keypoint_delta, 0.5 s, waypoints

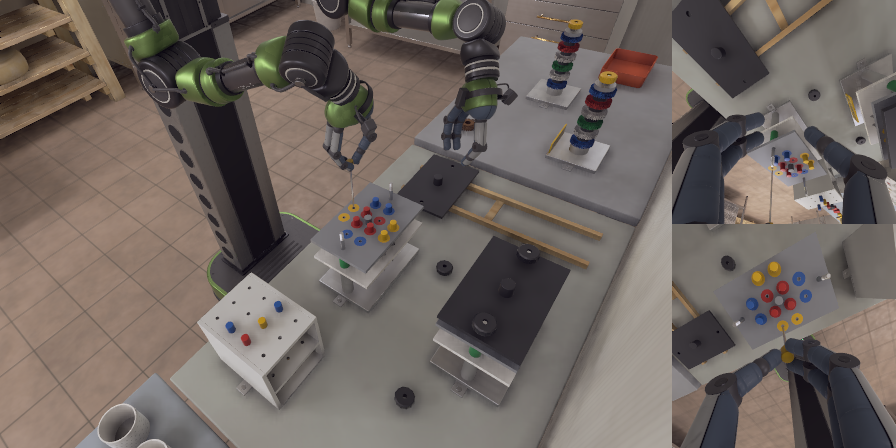R -16 510 644, -4 100 -2, -86 -4 -50, 2, tips 0 -10 144, 12 10 146, -12 9 146. L 204 546 692, -20 98 -9, 25 -4 -97, 43, tips 0 31 145, 12 -29 147, -12 -29 146. Base. Camera 800, -6 73 68, 100 9 0

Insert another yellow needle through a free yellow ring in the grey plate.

R499560505497499493505500498t500506497i500493497m500496498 L500500500501500496499500504t500500500i500500500m500501500 B500500500
